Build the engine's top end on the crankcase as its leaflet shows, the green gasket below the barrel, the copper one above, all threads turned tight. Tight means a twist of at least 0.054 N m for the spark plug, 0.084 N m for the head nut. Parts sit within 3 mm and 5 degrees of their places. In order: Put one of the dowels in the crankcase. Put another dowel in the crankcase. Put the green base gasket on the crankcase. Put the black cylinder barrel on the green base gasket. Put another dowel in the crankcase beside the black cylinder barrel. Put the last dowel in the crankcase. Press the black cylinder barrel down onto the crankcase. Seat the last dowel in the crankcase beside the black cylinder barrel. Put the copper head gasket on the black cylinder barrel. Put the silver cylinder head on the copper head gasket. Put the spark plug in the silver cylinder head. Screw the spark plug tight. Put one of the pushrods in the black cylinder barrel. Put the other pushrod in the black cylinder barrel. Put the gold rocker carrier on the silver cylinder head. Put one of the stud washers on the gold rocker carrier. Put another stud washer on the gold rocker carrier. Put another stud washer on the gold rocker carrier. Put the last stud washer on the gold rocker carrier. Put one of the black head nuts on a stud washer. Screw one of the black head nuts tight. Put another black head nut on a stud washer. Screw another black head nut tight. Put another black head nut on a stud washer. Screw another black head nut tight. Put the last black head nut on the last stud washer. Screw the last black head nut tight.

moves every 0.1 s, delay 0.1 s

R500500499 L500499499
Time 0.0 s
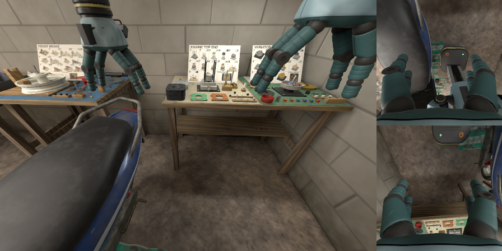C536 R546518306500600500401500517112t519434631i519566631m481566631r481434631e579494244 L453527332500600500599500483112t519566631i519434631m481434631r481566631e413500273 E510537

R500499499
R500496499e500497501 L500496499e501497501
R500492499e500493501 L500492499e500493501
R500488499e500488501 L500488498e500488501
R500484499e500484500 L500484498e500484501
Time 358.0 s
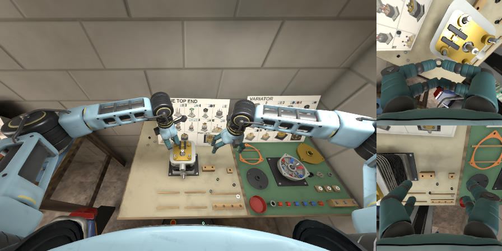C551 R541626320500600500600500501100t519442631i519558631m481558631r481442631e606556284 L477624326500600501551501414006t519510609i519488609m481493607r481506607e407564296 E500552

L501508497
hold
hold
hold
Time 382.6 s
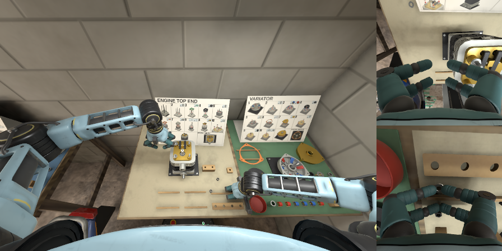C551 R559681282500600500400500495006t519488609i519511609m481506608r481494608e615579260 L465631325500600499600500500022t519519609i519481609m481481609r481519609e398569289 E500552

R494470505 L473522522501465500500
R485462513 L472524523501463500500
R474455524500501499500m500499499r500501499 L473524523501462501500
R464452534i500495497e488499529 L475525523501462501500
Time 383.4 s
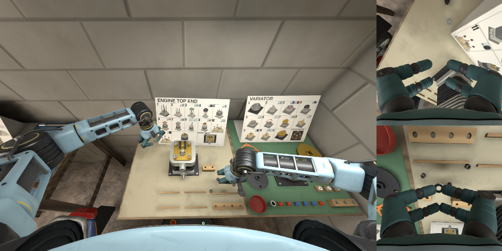C551 R545656296500600500400500496006t519488609i519511610m481507608r481493608e612575270 L450646340500600499569501573022t519519609i519481609m481481609r481519609e398575287 E500552

R449455543i500495497m500498499r500502499 L484524520501462500500
R447456543500501500500t500502499i500496498m500499500r500500499 L485524519501462500500
R446457542i500496497 L486524518501462501500
R444458540 L488524516501462501500
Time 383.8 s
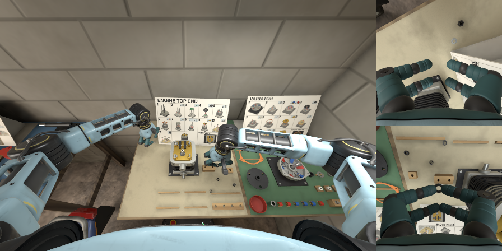C551 R529641311500600500400500497006t519488609i519511610m481507608r481494608e599575284 L444654347501600499531501595022t519519609i519481609m481481609r481519609e402578287 E500552

R443459539e444486537 L490524514501462501500
R444462536 L492524514501462500500
R447467533501501501500 L493524513501462500500
R458481526t500503498m500499499r500502499 L494525512501465500500
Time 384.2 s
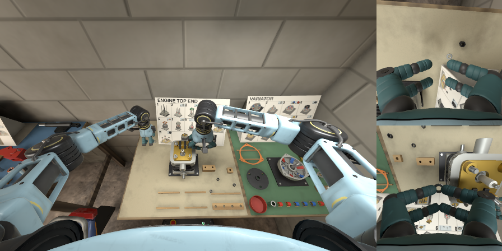C551 R510628324501600499400501498006t519488610i519511610m481507608r481493608e581572297 L441662353500600499488501599022t519519609i519481609m481481609r481519609e407582288 E500552

R474500516i500495497 L495527510501470501500
R489511507m500498499 L497529506500478501500
R498511501i500494496m500498498r500503498 L499528502500487501500
Ri500495497m500499499r500502499 L501521500
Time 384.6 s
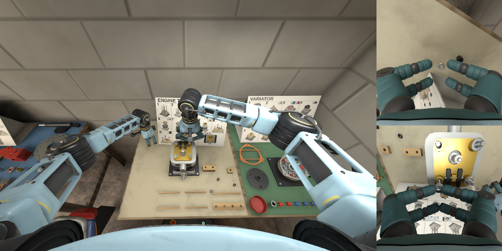C551 R499625331501600499400501498006t519488610i519511610m481507608r481493608e570570301 L439672356500600499453501588022t519519609i519481609m481481609r481519609e416586290 E500552

Ri500496497r500501499 L501512499
Rr500501500
hold
hold
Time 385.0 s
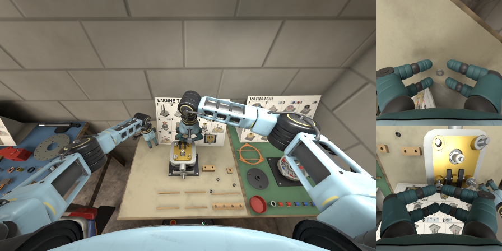C551 R499626331500600500400500498006t519488609i519511610m481507608r481493608e569571301 L438677357500600499449501586022t519519609i519481609m481481609r481519609e420588291 E500552

hold
L501499499
hold
hold
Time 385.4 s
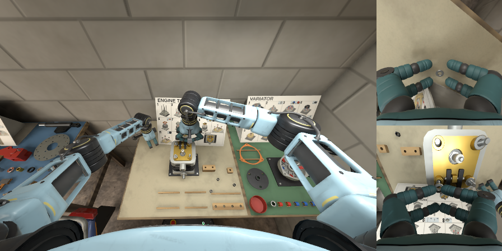C551 R499627331500600500400500498006t519488609i519511610m481507608r481493608e570571301 L438678357500600499449501586022t519519609i519481609m481481609r481519609e420588291 E500552

R502500499
hold
hold
hold
hold
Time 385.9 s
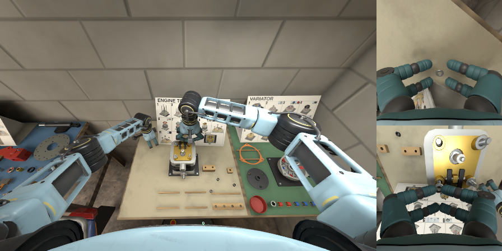C551 R499627331500600500400500498006t519488609i519511610m481507608r481493608e570571301 L438678357500600499449500586022t519519609i519481609m481481609r481519609e420588291 E500552

R501500498
R501501498
R501502498
R501503498
R501505499
R501506499
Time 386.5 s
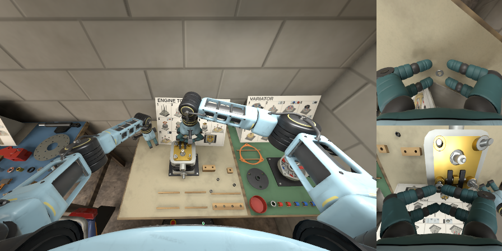C551 R500628331500600500400500498006t519488609i519511610m481507608r481493608e570571301 L438678357500600499449500586022t519519609i519481609m481481609r481519609e420588291 E500552

R501507499
R501508499
R501508499
R501507499
